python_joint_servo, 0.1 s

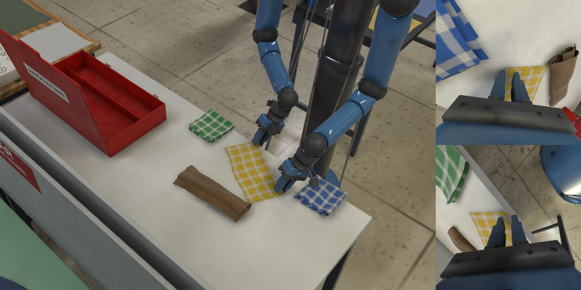R joints -55 -15 98 -26 -82 0, 310 -56 18, 38 -22 -90, -77 47 -44, 17. L joints -3 -12 96 13 -62 -122, 437 150 20, 36 -22 -90, 77 -47 43, 17. Torso joints 828. Base. Camera 1365 650 1305, -52 -45 -72, -67 74 3
right.servo_j([-0.962, -0.256, 1.713, -0.456, -1.438, -0.001])
right.gripper.move(0.017)
left.servo_j([-0.056, -0.201, 1.674, 0.232, -1.090, -2.132])
left.gripper.move(0.017)
torso.move(0.828)
base.move(0.000, 0.000, 0.000)

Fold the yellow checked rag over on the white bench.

right.servo_j([-0.962, -0.256, 1.722, -0.447, -1.449, -0.007])
left.servo_j([-0.055, -0.205, 1.685, 0.226, -1.101, -2.130])
